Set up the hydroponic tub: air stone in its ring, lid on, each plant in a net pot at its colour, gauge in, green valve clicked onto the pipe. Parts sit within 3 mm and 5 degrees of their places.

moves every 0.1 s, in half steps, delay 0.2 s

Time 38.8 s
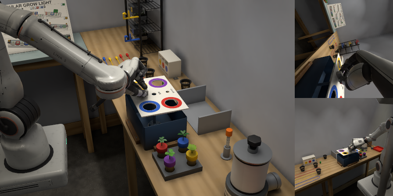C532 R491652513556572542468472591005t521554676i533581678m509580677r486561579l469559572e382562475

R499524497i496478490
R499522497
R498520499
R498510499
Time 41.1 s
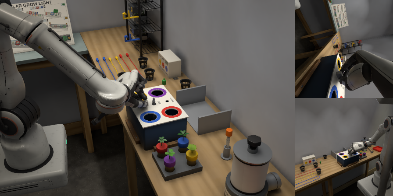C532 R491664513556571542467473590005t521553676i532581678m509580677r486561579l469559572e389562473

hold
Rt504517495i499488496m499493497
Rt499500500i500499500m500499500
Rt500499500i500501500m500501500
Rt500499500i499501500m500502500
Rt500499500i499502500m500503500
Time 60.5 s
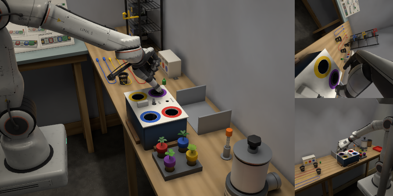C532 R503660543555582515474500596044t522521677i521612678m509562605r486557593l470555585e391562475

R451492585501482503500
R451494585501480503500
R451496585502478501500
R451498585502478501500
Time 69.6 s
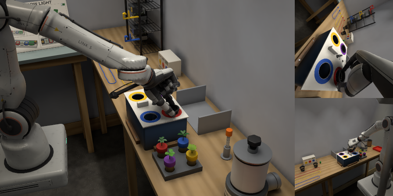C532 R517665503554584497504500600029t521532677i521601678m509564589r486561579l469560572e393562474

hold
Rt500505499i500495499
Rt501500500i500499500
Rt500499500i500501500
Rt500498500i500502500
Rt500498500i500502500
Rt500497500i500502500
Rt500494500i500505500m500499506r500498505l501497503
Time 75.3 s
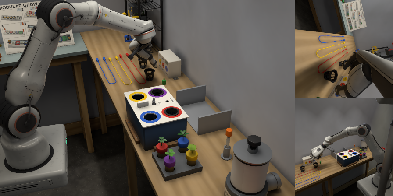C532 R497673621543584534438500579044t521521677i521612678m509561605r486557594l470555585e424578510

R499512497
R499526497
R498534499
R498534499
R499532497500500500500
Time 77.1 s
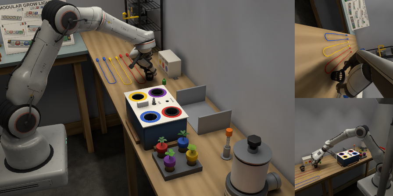C532 R497684621543584534438500579034t521528677i521606678m509561605r486557594l470555585e427581512

Rt501500500i500499500
Rt501504499i501496499m500500499r500500499l500501499
Rt501508499i501493499m500500496r500500496l501500496
R498494499t500510498i501491498m500499495l501501496
R498480499i501491499m500500495r500500496l501501496
R497462496t500510498i501490498m500500495r500500496l501501496
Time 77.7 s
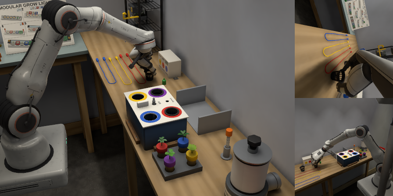C532 R497684621543584534438500579029t522532677i522602678m509561602r486557590l470556582e427581512

R498444483i501491499m500500495r500500496
R495432468m500500496r500501496l500501497
R493422451499502502500m500500496r500501496l500501497
R490418440499504502500t501509499m500500496r500501496l500501497
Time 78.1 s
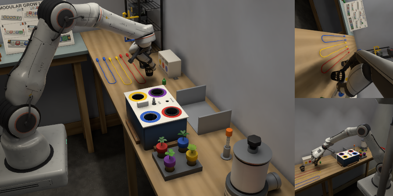C532 R497675619543584534438500579028t521532676i522602678m509561596r486557586l470557578e425579510

R489414432
R489416428500502500500m500501497r499501497l500501497
R489424424500504500500
R488434418
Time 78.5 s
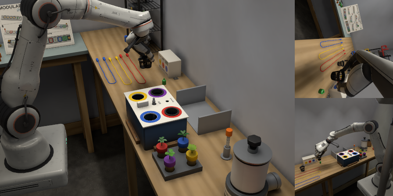C532 R495658606544584533440500580028t521532677i522602678m509561592r486558582l470558575e417571499

R486448408497504501500m500502498r500502499l500501499
R485464398497504501500
R484482396497504501500
R485494394497504501500r499502499
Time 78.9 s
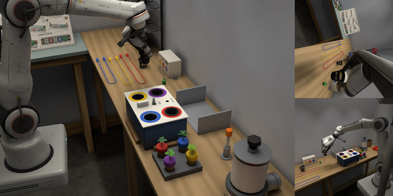C532 R492645587545583532442500581029t521532677i522602678m509563589r486559580l469559572e405565487

R484500391498506504500
R484504391496506503500
R484506391497506501500
R484508391
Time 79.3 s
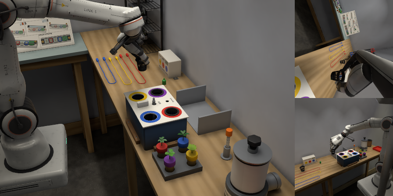C532 R489643564546583531445499583029t521532677i522602678m509564589r485561579l469560572e393562477

R485508398497504501500
R487510406497506501500
R489512424
R493514446496502503500
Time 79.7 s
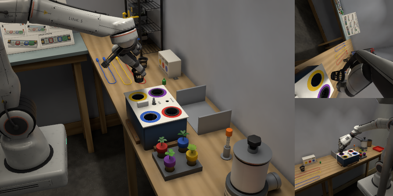C532 R486645539547583530448499585029t521532677i522602678m509564589r485561579l469560572e380562472

R497524471
R500528488
R499520497
hold
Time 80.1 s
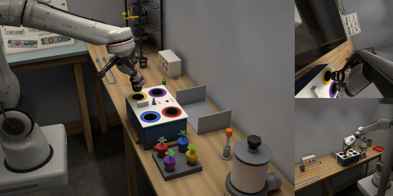C532 R485649532547584529449499586029t521532677i522602678m509564589r485561579l469560572e378563472

hold
hold
hold
hold
R500500500
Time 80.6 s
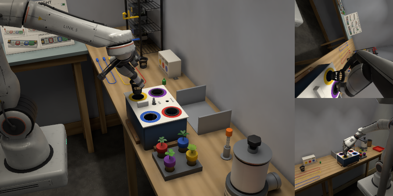C532 R485651532547584528449500586029t521532677i522602678m509564589r485561579l469560572e379563472

hold
R501500498
R501500498
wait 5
R499510497
R499522497
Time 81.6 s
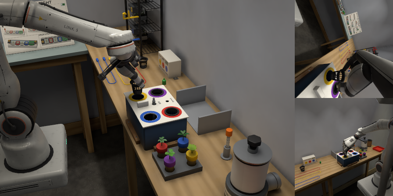C532 R485651532547584528449500586029t521532677i522602678m509564589r485561579l469560572e380562473

R499530497
R498532499
R498534499
R499534497
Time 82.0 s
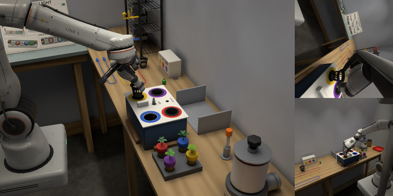C532 R485656532546584528449500586029t521532677i522602678m509564589r485561579l469560572e382562473

R499532497
R500526500
R498516499
hold
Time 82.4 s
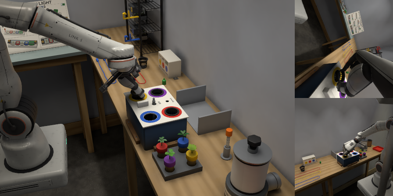C532 R485663531547584528449500586029t521532677i522602678m509564589r485561579l469560572e384562473

hold
hold
Rt501507499i500493499
Rt500502500i500498500
Rt500499500i500501500
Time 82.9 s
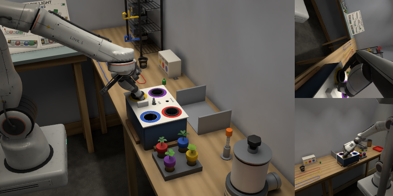C532 R485665531547584528449500586029t521532677i522602678m509564589r485561579l469560572e385562473

Rt500499500
Rt500498500i500502500
Rt500498500i500502500
Rt500493500i500506500m500499503r500499502l500499502
Rt500494500i500505500m500499508
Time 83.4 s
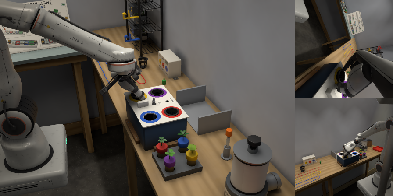C532 R485665531547584528449500586033t521530677i521604678m509564589r485561579l469560572e385562473

Ri500503500m500499508r500497509l500498506
Rm500500509r500498506l502497508
Rm499500508l501499505
Rm499499507r501498505l501500502
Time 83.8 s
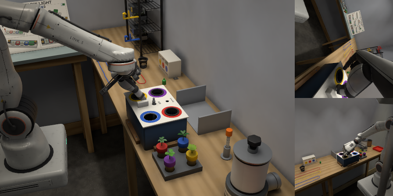C532 R485665531547584528449500586041t521524677i521609678m509563596r486559583l468558575e385562473

Rl500500502
Rm500500502r500499504
Rm500500501r500501502l500500502
R500496500t500498500i500502500r499501502l501500502
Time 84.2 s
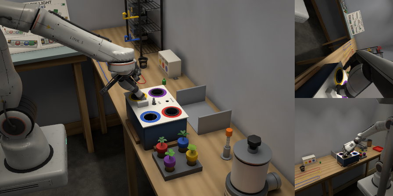C532 R485665531547584528449500586041t521524677i521609678m508562604r486556590l469557581e385562473

R500482500t500497500r500501502
R500468504i500502500l501499501
R500468521l500499501
R501476539500498500500l500499501
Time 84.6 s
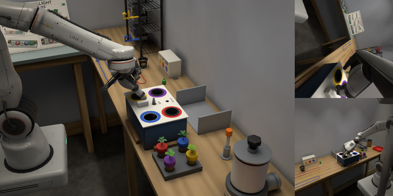C532 R485662532547584528449500586043t521522677i521611678m508562605r486557593l470556584e385562473

R503484565500496500500
R503488586500494500500
R503488599503494499500
R502488604503492499500
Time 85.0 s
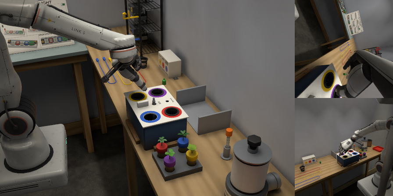C532 R486658546546584528447501585044t521521677i521612678m508562605r486557594l470555585e387562474

R502490604503492499500
R502492604503494499500
R502494604503492499500
R501496606503492499500
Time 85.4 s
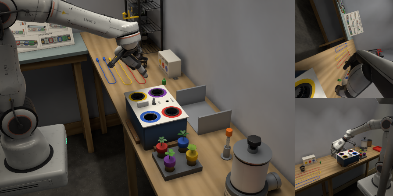C532 R486656566544585530443501582044t521521677i521612678m508562605r486557594l470555585e394562477

R504496605504492500500
R503498607504492500500
R502498604504494497500
R502500604504494497500
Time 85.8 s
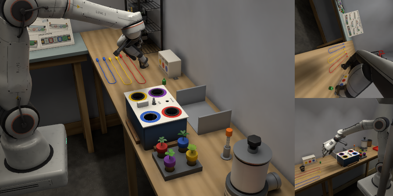C532 R487655590542585532439501579045t521521677i521612678m508562605r486557594l470555585e404564486

R502502604503492499500
R502508604503492499500
R504514605504492500500
R503520602504494500500
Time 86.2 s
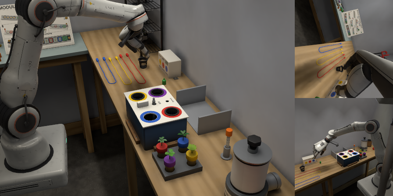C532 R487656614541585534435501576045t521521677i521612678m508562605r486557594l470555585e414570498

R504526600504494497500
R503528599504492497500
R503528595
R504530589503494499500
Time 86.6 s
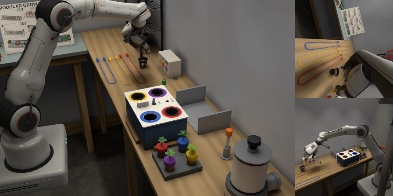C532 R488661637539585536431501573045t521521677i521612678m508562605r486557594l470555585e422580514

R501530569
R501530548505496498500
R501530523
R502532505
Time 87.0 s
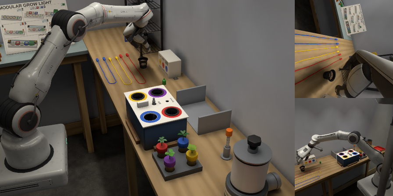C532 R488668655538585537429501570045t521521677i521612678m508562605r486557594l470555585e429594528

R502520496
hold
R500496496500500500500
hold
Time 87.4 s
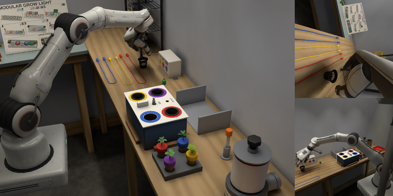C532 R488674657538584539428500570045t521521677i521612678m508562605r486557594l470555585e430597531

hold
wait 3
R497496496
hold
hold
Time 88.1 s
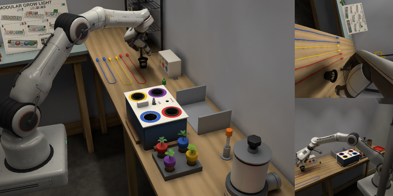C532 R488674657538584539428500570045t521521677i521612678m508562605r486557594l470555585e430597531

hold
R498512499
R498526499
R498536499
R499534497
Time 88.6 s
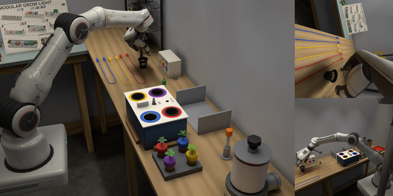C532 R488675657538584539428500570045t521521677i521612678m508562605r486557594l470555585e430598531

R499532497
R497526496
R497512496
hold
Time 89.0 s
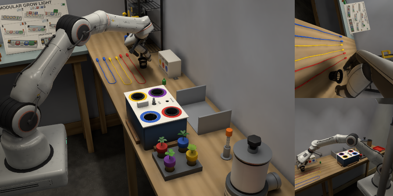C532 R488683657538584539428500570045t521521677i521612678m508562605r486557594l470555585e431600532

hold
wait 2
Rt500506500i500495500
hold
Rt500506500i500495500
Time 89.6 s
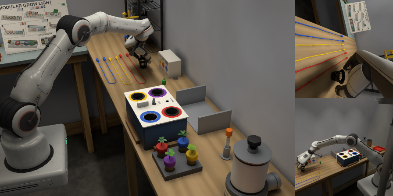C532 R488684657538584539428500570045t521521677i521612678m508562605r486557594l470555585e431600532

Rt500505500i500495500
Rt500505500i500495500
Rt500505500i500495500
Rt500505500i500495500
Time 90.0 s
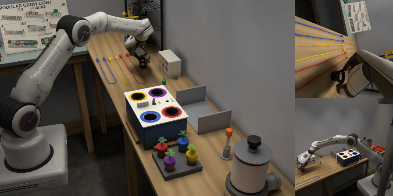C532 R488684657538584539428500570035t521527677i521606678m508562605r486557594l470555585e431600532

Rt500502499i500497499
Rt501505499i501494499m500500498r500500498l501500498
Rt501509498i501490498m500500495r500500496l501501496
R499488497t501510498r500500496
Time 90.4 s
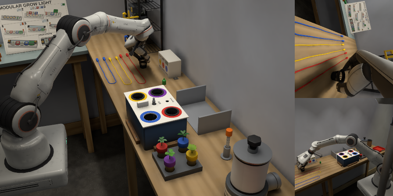C532 R488684657538584539428500570030t521530677i522603678m509562605r486557593l470555584e431600532

R499472497t501510498i500490498m500500495r500500496l501501496
R499454490m500500496r500500496l501501497
R500446475501502498500m501500496r500500496l501501497
R501442453500506500500m501500496r499501496l500501497
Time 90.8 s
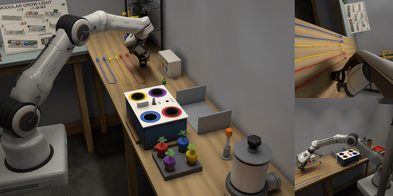C532 R488681657538584539428500569029t521532676i522602678m509562599r486557589l470557580e431599532

R501438432500508500500m500500496r499501496l500500497
R501436419500508500500m500500496r500501496l500501497
R501436414499508502500m500501496r500501496l500501497
R504436413497510501500
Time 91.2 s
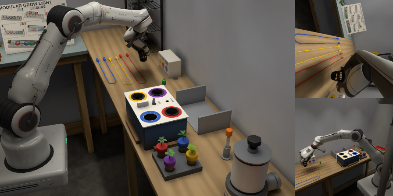C532 R489668645540583538431500573029t521532676i521602678m509562594r486558584l470558576e427589524

R502436412497510501500m500502498r499502498l500501498
R501436411497510501500
R503438411497510501500
R502442408497508501500t500509499m500500499r500502499
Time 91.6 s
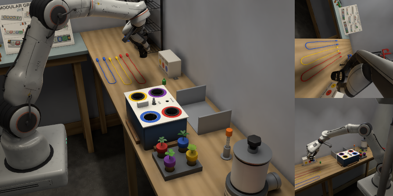C532 R490653624543583535437499578030t521532676i521602678m509564590r486559580l469559573e418574506

R503452403497510501500
R505466400497512501500
R503478394497512501500
R503488394497512501500
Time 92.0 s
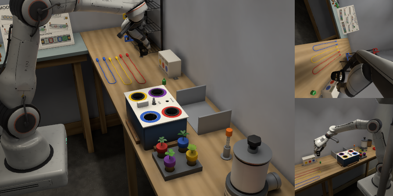C532 R491643606545583532442500582030t521531677i521601678m509564589r486561580l469559572e411568495

R504496393497512501500
R504498393497512501500
R505500391497512501500
R504500393497512501500
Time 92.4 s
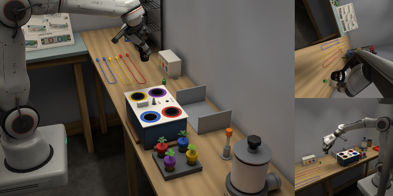C532 R492641583548583528450499586030t521531677i521601678m509564589r486561580l469559572e400564483

R504500393497512501500
R505500391497512501500
R505500391497512501500
R504502393496512503500
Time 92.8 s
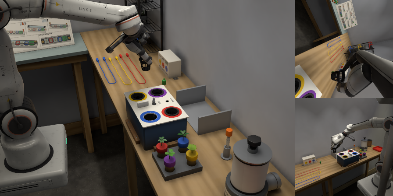C532 R494641560550583524457499590030t521531677i521601678m509564589r486561580l469559572e390562475

R506504394496512503500
R507508392497512501500
R506508394497512501500
R506508394497514501500
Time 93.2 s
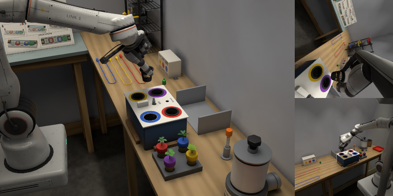C532 R495642533552583520466499594030t521531677i521601678m509564589r486561580l469559572e379563472

R506508394497514501500
R505510395496512503500
R505508403495510502500
R506510419496510500500
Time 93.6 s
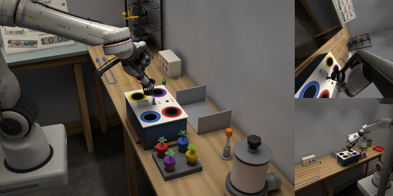C532 R496644513553583516474498596030t521531677i521601678m509564589r486561580l469559572e375563474

R505514441497508501500
R502522462
R500530484
R500528496497502501500
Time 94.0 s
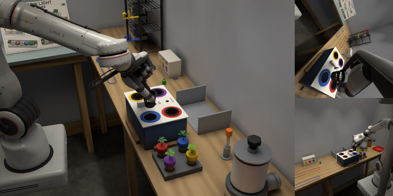C532 R497646497554583512479499598030t521531677i521601678m509564589r486561580l469559572e376563476

hold
hold
hold
hold
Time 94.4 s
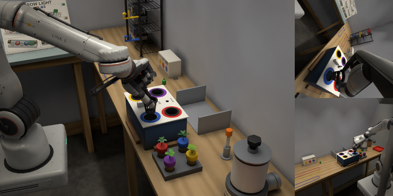C532 R497651496553584511480500598030t521531677i521601678m509564589r486561580l469559572e378563476

R500500500
hold
R499502502
hold
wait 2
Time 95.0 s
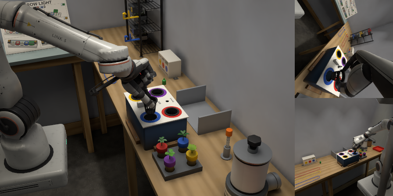C532 R497651496553584511480500598030t521531677i521601678m509564589r486561580l469559572e378563476

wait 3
R499510497
R499522497
R499530497
R501532498
R499536497
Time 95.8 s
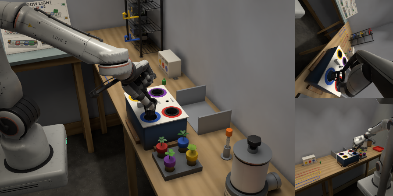C532 R497653496553584511480500598030t521531677i521601678m509564589r486561580l469559572e379563476

R498536499
R498532499
R500528500
R500516500
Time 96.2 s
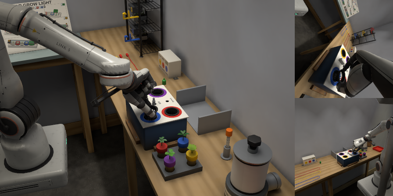C532 R497661496553584511480500598030t521531677i521601678m509564589r486561580l469559572e382562475

hold
hold
Rt500508499i501493499
Rt500503500i500498500
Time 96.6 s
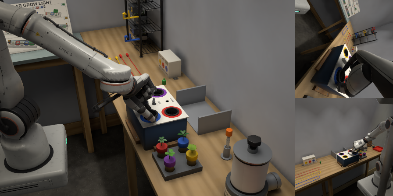C532 R497665496553584511480500598030t521531677i521601678m509564589r486561580l469559572e384562475

Rt500499500i500501500
Rt500499500i500501500
Rt500498500i500502500
Rt500498500i500502500
Rt500494500i500505500m500499503r500499502l500499502
Ri500505500m500499508r500500505
Rt501496500i500503500m500497510r500498505l501497507
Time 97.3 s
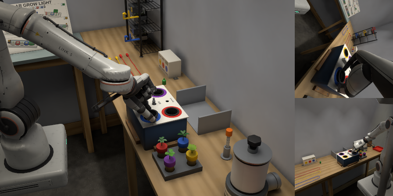C532 R497665496553584511480500598035t520528677i521605678m509564589r486561580l469559572e384562475

Rm500499510r500497509l501499504
Rm499500508l501498507
Rm499501506r500499507l501499506
Rr500500503
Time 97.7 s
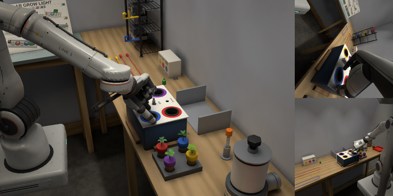C532 R497665496553584511480500598040t521524677i521609678m509561601r486558588l469557578e384562475

Rr500500503
Rl500500501
R499496497t500498500i500502500
R499486497i500503500
R501474494500502500500t500498500
